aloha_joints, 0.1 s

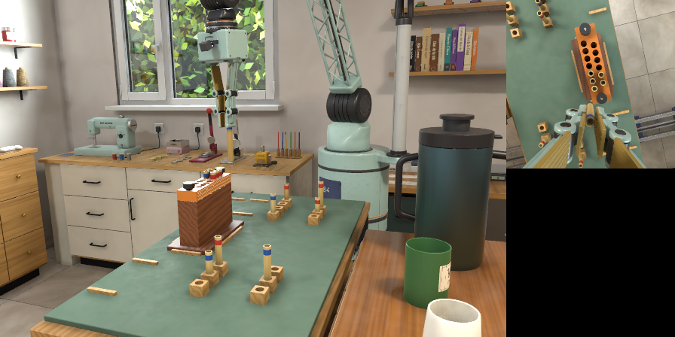R joints -15 24 101 0 56 1, 715 185 336, -2 0 -100, 24 -97 -1, 14. Torso joints 175. Base. Camera 1357 1271 453, -55 -81 -20, -83 56 -3
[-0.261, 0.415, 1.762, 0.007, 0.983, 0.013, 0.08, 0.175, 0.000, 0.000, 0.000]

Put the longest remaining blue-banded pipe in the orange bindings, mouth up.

[-0.253, 0.479, 1.635, 0.004, 1.026, 0.009, 0.04, 0.175, 0.000, 0.000, 0.000]
